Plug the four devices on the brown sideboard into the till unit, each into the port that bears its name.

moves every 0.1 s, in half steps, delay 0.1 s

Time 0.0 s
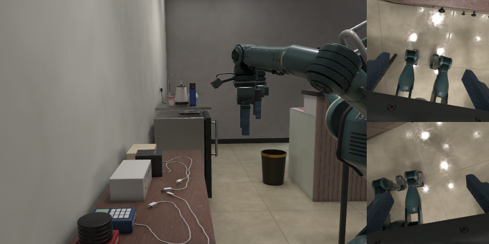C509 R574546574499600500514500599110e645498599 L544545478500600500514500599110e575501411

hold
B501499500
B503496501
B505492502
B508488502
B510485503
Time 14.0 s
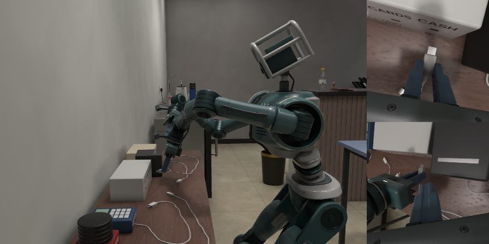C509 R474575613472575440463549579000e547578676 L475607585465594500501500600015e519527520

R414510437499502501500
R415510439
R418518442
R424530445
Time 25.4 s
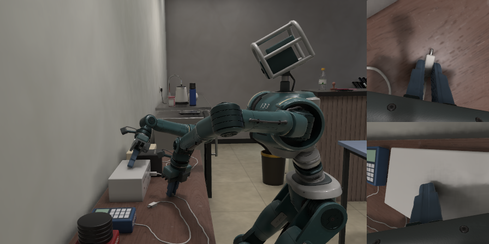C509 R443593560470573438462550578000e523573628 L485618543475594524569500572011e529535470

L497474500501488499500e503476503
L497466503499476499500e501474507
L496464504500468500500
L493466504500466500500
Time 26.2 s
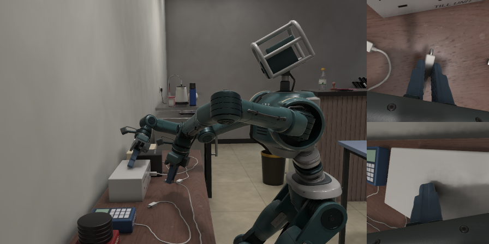C509 R443593560470573438462550578000e524572628 L483605546468594512535500594011e528526476

L475498523501466499500
L473506524500466500500
L470514527500466500500
L469520528500470500500
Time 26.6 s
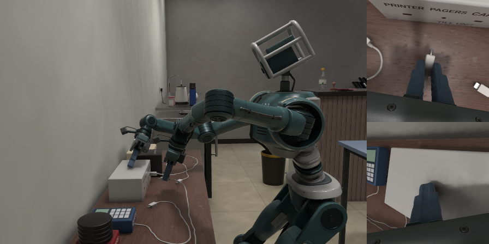C509 R443593560470573438462550578000e524572628 L478605551466594503509500600011e523526485

L473518524500482500500
L481514517
L488510508
hold
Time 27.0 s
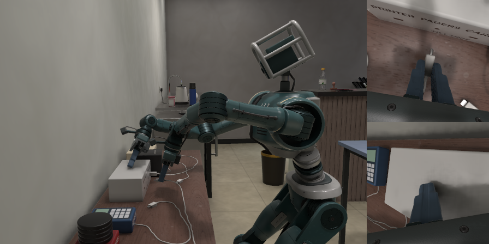C509 R443593560470573438462550578000e524572628 L474608555466594500501500600011e521528491

hold
hold
L483508499
L470512500500500497500
L470514500
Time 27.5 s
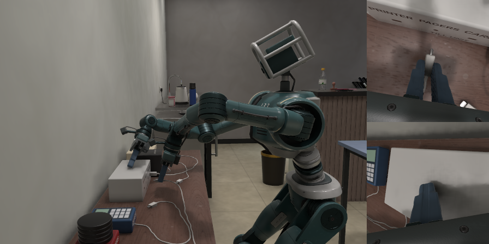C509 R443593560470573438462550578000e524572628 L473608555466594501501500600011e520529492

L476512500
L480508499
L482506500
R499538501 L484504501
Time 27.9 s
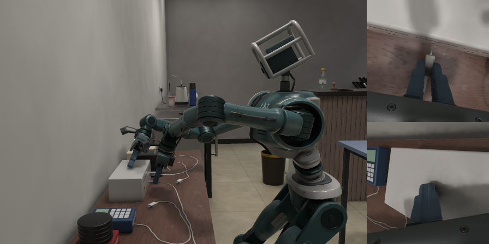C509 R443593560470573438462550578000e524572628 L468610555466594501501500600011e520531494

R500542500 L487504501
R500548500 L487502498
R503556500 L485502498501500501500
R506558500 L480502499
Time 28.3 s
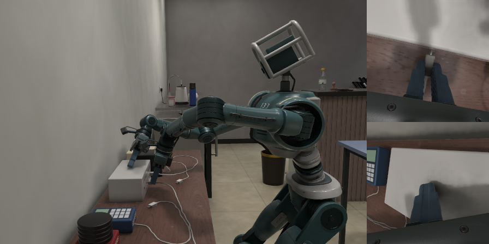C509 R443593560469572438462550578000e524573628 L467610555467594501502500600011e519532494

R508560500 L476502497501498504500e500494506
R510562499 L472502496501498507500
R513562499 L469500496500500508500
R516562499 L463500495500500508500
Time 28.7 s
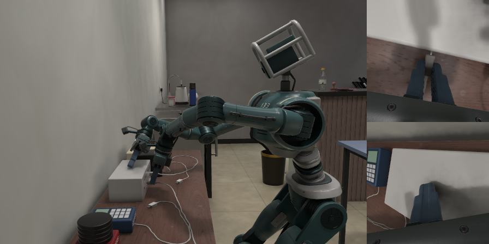C509 R443593560467571438461550577000e524574629 L466610555467594501501499600011e519531495

R518562500e504514504 L461500495501500510500
L458500495501498513500
L459500494
L459500494
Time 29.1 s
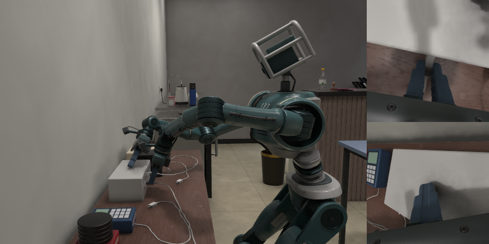C509 R443593560465570438461549578000e524575630 L465610555466594501502500600011e519532496

hold
hold
R517556498 L469500496501498510500
R514552498 L479500497500500506500
R511546498 L487502498500500503500
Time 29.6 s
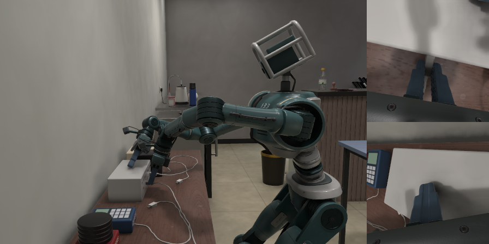C509 R443593560465570438461549578000e524574630 L464610555466594501502500600011e519532496

R510542499 L493502498500500500500
R507538499 L497502500501500499500
R506536500 L500502500
hold
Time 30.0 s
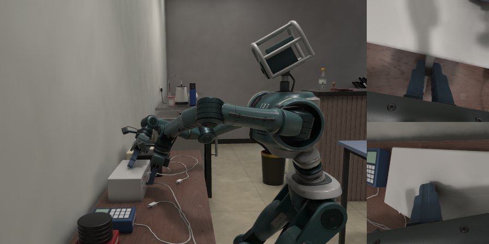C509 R443593560467572438462550578000e524573630 L464610555467594501502500600011e519532495

hold
L500502500500500497512
hold
hold
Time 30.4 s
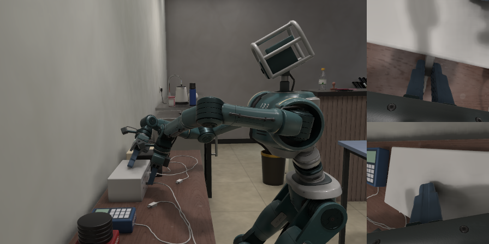C509 R443593560468572439462550578000e524573629 L464610555467594501502499600019e519532495

hold
R506534500 L499502499
R506524500 L501492499
R506508500 L508478500
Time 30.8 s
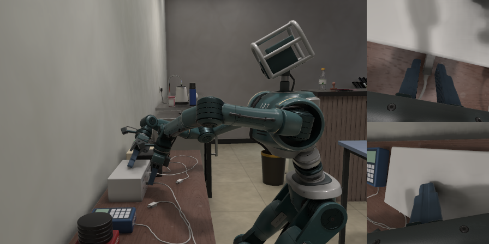C509 R443593560469572439462550578000e524573629 L465610555467594501502499600023e519532495

R507480505 L520456504500496500500
R508452512 L531442507500488500513
R510440532 L537446518499476501500
R517458555 L541464528500468500500
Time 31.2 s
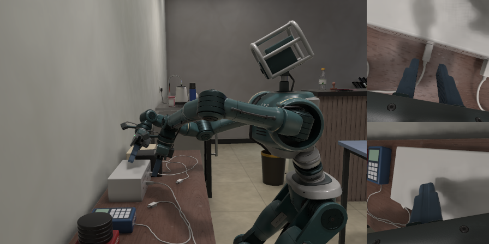C509 R444585563471574440463549579000e523569631 L471599557467594498493499600036e521524494

R521478578 L539480535500464500500
R525492588500502500500 L535488533500462500500
R526498595 L534494532500462500500
R528498596 L532496530500462500500e500484548
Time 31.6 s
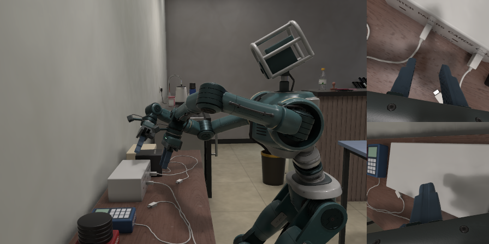C509 R449582579470574440464549579000e525572642 L477595563468594490470499595036e521521501

R526498595 L531496529500462500500
R528498594 L531494529500462500500
R525498588499502499500 L530496530500462500500
R521498578e530500554 L530498530500462500500
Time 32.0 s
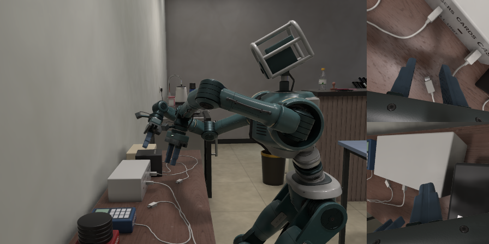C509 R455581601470574440465550579000e533576659 L485594570473594481441500581036e521518513

R517500558501500499500 L529502533500462500500
R510500534 L528504534500464500500
R503502516 L528508537500464500500
L526512541500462500500
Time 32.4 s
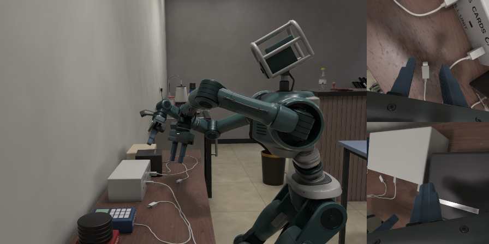C509 R457581610470574440465549579000e537576665 L491595577479594474421500562036e522519523

L523524547500462500500
L517534549500468500500
L508532539500480500500
L501524526
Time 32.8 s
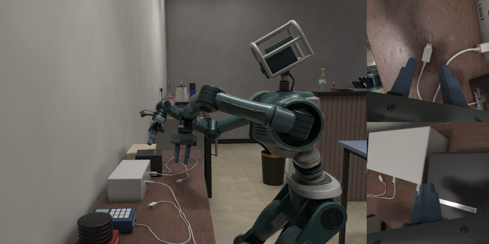C509 R457581610470575440465549580000e537576665 L495601587486594469409500542036e523526535

L498512510
hold
L500500500
L500500500
hold
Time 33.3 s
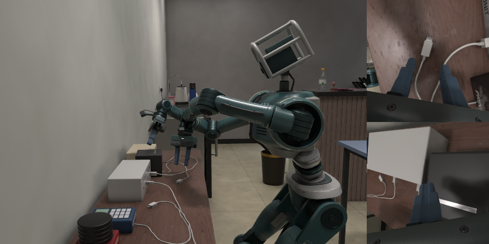C509 R457581610470575440465549580000e537576665 L495602588486594469409500542036e523527537

hold
L500498500
L503498500
hold
L500500500
hold
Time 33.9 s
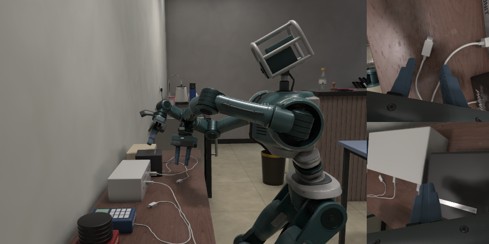C509 R457581610470575440465549580000e537576665 L495602588486594469409500542036e523527537

L500500500
L501504499500500500493
L499512496500502500500
L496526490500504500500
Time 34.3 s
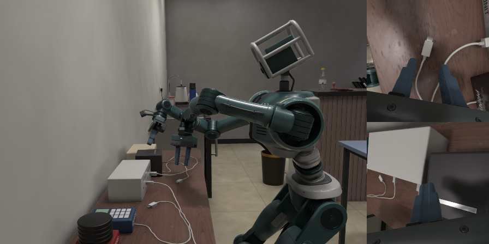C509 R457581610470575440465549580000e537576665 L495603588486594469409500542029e523527537

L495544483500508500500
L494552481500508500500
L494554481500506500500
L494544484
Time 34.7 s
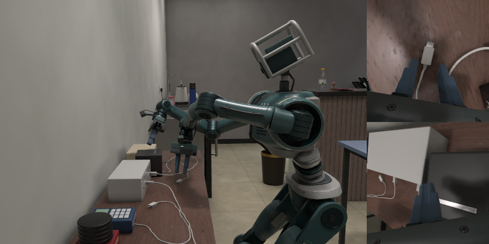C509 R457581610470575440465549580000e537576665 L494613584484594470412500547029e521532534

L496530490
L497518494
L497512497
L499506499
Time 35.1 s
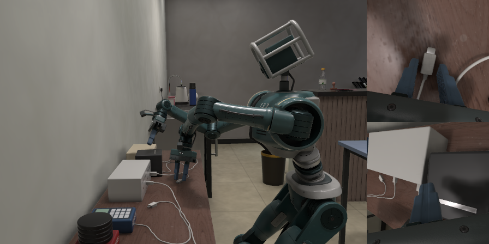C509 R457581610470575440465549580000e537576665 L493618582484594470412500547029e520534534

L500502500
L500500500500500500471
hold
L500500500
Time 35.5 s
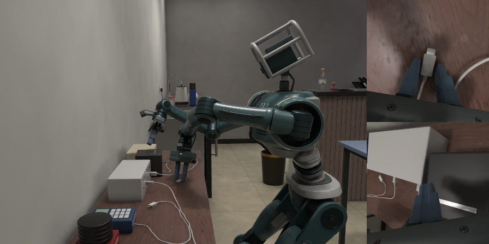C509 R457581610470575440465549580000e537576665 L493618582484594470412500547019e520535534

hold
hold
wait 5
R498500489 L501492499
R494500476 L503480497
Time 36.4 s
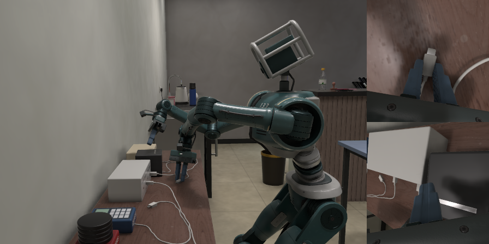C509 R457581609470575440465549579000e537576665 L493618582484594470412500547016e520534533

R488502454 L502462493500506500500
R485504435 L501450489500516500500
R481504423 L498442480500526500500
R482504417 L497442470500532500500
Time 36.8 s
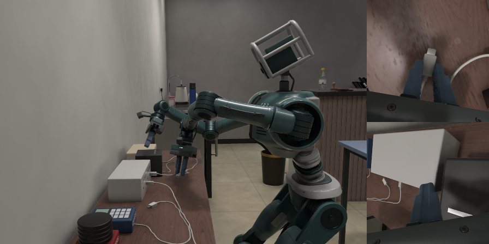C509 R455582599470575440465549579000e533576660 L493609581482594472416500554016e520529530

R480504415 L496452460499536499500e504452445
R480502415 L497466455499538499500
R480502418 L497482452500536500500
R479504417 L496490450500536500500
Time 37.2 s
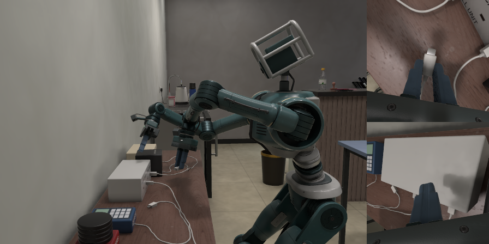C509 R450582579470575440465549580000e526573644 L493600571474594479436499577016e521519515

R479504417 L494496452499536499500
R480504415 L494500452499536499500
R482504417 L490502453500536500500
R480508418 L487504453500538500500
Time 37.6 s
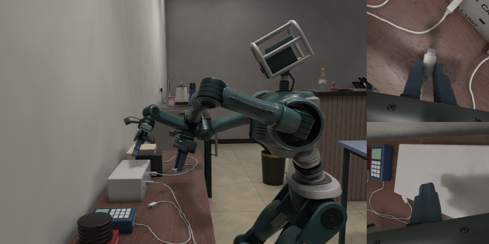C509 R446583563470575440465549579000e523570634 L492599561470594485456500590016e522517505

R481518425 L481508452500538500500
R485530435 L476512452500538500500
R490536456 L467516452499536499500
R496536477 L460518453499534499500
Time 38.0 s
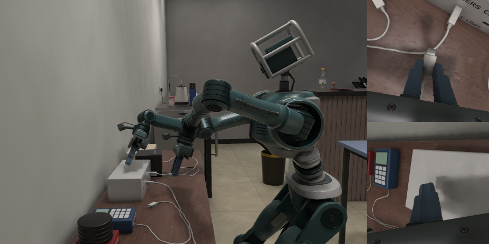C509 R442589547470575441465549580000e522565617 L486602550467594496486500599016e525519487

R498534491 L450522453500528500500
R499532496 L446526457500522500500
R499528499 L455522468500512500500
R500534500 L471514480e500506497
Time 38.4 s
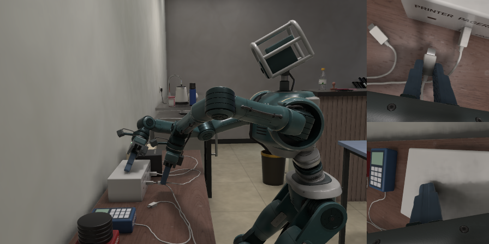C509 R442593546469574440464550579000e522567616 L477606542467594501502500600016e526524481

L485510489
R500536500
L497502500500500500500
hold
hold
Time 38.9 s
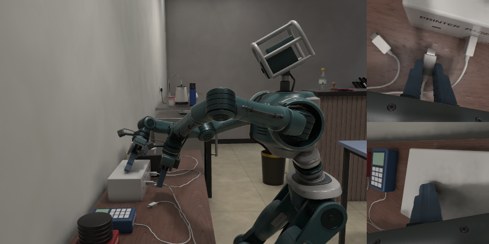C509 R442593546469573439464550579000e523568616 L475607540466594501502500600016e526525480

hold
L494504500
L492504500
hold
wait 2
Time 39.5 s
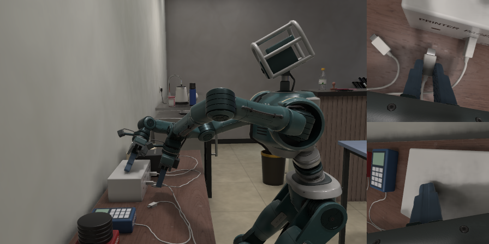C509 R442593546469573439464550579000e523568616 L474607540466594501502500600016e526525481

L483508499
L470514500
L469514498
L475512499500502500500
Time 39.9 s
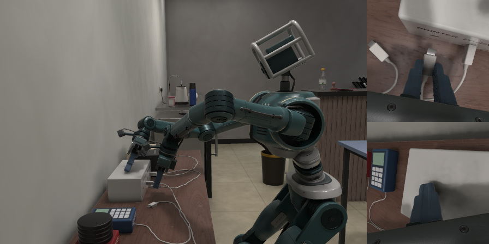C509 R442593546469573439464550579000e523568616 L470609540467594501502500600016e524527482

L479506500
L483504499
R500538500 L486504499501500499500
R500542500 L486504499
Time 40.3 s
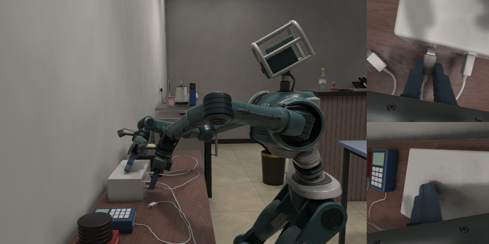C509 R442593546469573439464550579000e523568616 L467610540466594501503500600016e524528483

R500548500 L486504499500500500500
R503556500 L484502501
R506560500 L480502499500500503500
R508562500 L477502499501500504500
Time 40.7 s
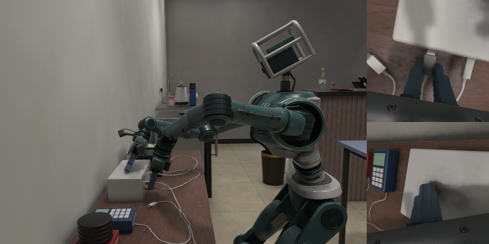C509 R442593546467572438463550578000e523569617 L466610540467594501503500600016e523529484

R510562499 L472502499501500507500
R513562499 L468500497502500509500
R516562499 L465500497501500510500
R520562498 L460500498501500510500
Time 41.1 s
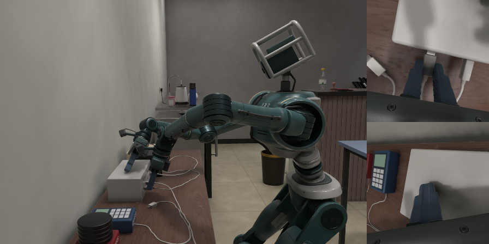C509 R442593546465571439463550578000e523571618 L465610540466594501503500600016e523529484

R520562498506498486500 L458500498502500511500
L458500498502500511500
hold
hold
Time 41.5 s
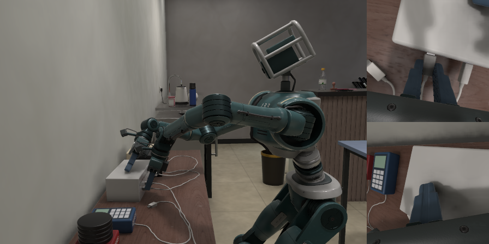C509 R442593546463570439463549579000e524572619 L463610540465594501503500600016e523529485

hold
hold
R517558495 L477500499503504506500
R513552496 L485500498501506501500
R511548498 L490500498500508500500
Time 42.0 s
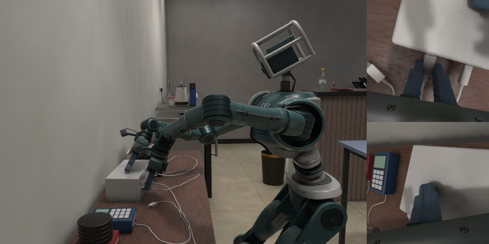C509 R442593546464570439463549579000e523572619 L462610540465594502505500600016e523530484

R509542498 L496502498500506500500
R507540499 L499502499501504499500
R506538500 L501502499500504497500
R506536500
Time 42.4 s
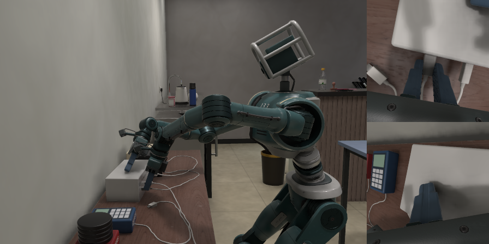C509 R442593546466572439464550579000e523570618 L462610540466594503508500600016e523530483

L501502499
hold
hold
R510544499 L493502498500500500500
R513550499 L486502499500500503500
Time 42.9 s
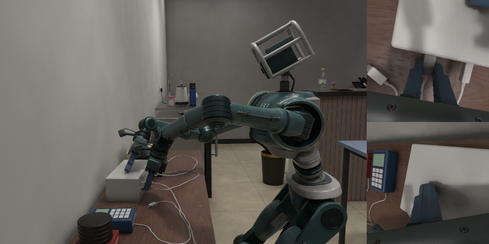C509 R442593546467572439464550579000e523570618 L462610540466594503509500600016e523530483

R517558498 L477502499500500506500
R520564498e507520505 L472502499501500507500
R524570497 L466500498
R527576497 L462500499501500510500
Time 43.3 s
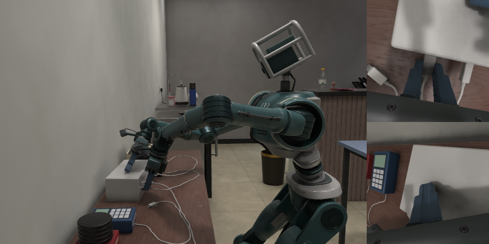C509 R442593546464570438462549578000e524572620 L462610540466594503509500600016e523530484

L462500499
hold
hold
R523570496 L472500499502498509500
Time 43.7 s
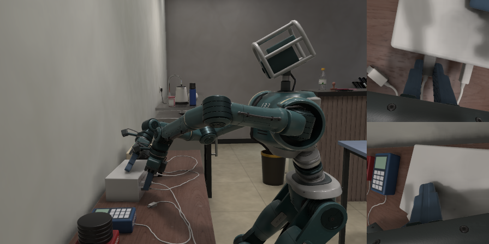C509 R442593546461569438462549578000e524573621 L462610540466594503510501599016e523530484

R519562497 L480502499503500506500
R514554498 L489502499503500503500
R511546498 L496502498501500501500
R508542500 L499502499500500500500
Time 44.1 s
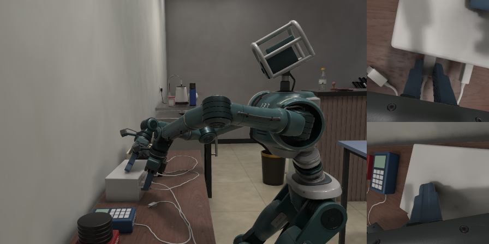C509 R442593546465571439463550579000e523571620 L462610540466594504510500599016e523530483

R507538499 L501502499500502497500
hold
hold
L501502499500500500512
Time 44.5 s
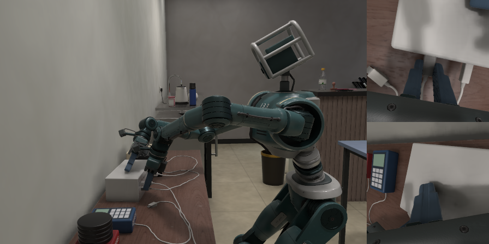C509 R442593546467572439464550579000e523570619 L462610539467594504511500599016e523530483

hold
hold
hold
R507536499 L499502499
R507526499 L501492499
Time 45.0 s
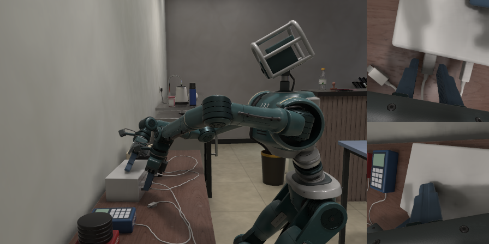C509 R442593546467572439464550579000e523570619 L462610539466594504511500599028e523530483

R506514500 L507480499499498499500
R507492502 L512466495500488500500
R507470507 L516456494500476500500e510464499
R504464526 L516460491500466500500e508464506
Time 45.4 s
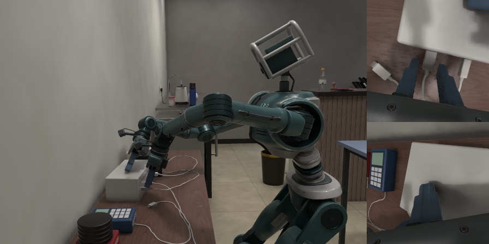C509 R443592546469574440465549579000e522568619 L464604538467594502505500600028e525525482

R503478545 L516468491500462500508
R501494561500502497500 L513478488500462500500
R501498567500506500500 L514480485500462500500
R501502569500508500500 L517482482500462500500
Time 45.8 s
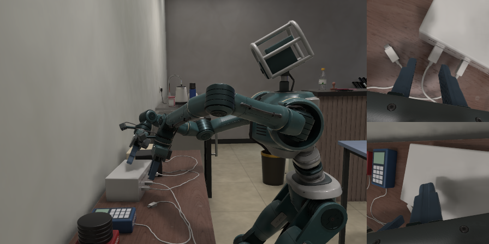C509 R444587557469574441466550580000e523570628 L468597536467594493477500597036e526520483

R501502569500510500500 L515484481500462500500
R501504567 L515490478500460500500
R501508558500504500500 L515494475500462500500
R501520540e510510532 L514500474500462500500
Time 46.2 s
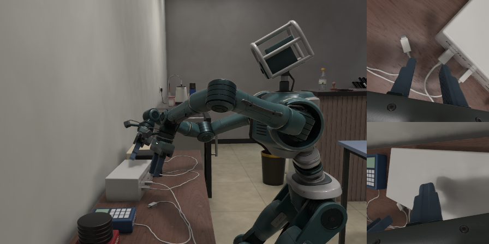C509 R444588571465574443470550582000e525574638 L471594532471594484450500587036e527517483

R500530521 L513510472500462500500
R501534507 L508524476500462500500
R501534501 L504532480500464500500
R500528500 L498532486500474500500e491510514
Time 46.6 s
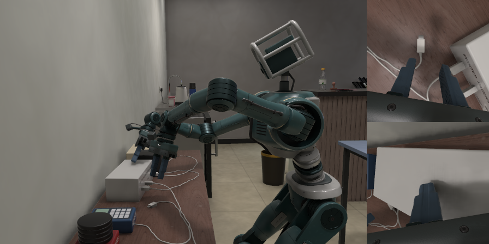C509 R444593575465574443471550582000e526576640 L473596527476594477430499572036e527518483

R500534500 L496530490500484500500
R500536500 L496520496
L496510498
hold
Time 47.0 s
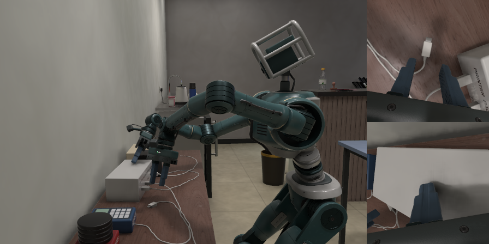C509 R444593576463572442470550581000e527577641 L473602525479594474421499561036e526520485

L496502498499500499500
hold
hold
L496512498500500500493
